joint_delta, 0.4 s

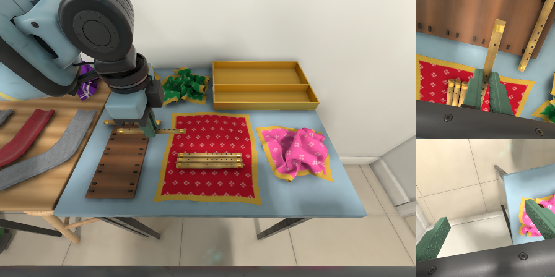R joints 132 82 -58 133 117 -115 57, 337 -364 167, 0 0 -100, 0 100 0, 110. L joints 128 34 -78 112 94 -101 -11, 481 125 70, 1 -1 -100, 100 0 1, 11. Torso joints 217. Base. Head 0 54. Camera 244 0 364, 58 0 -81, 0 -100 0

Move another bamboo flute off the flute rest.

R499501499500499501499500 L511370481475499515606497 B500500500
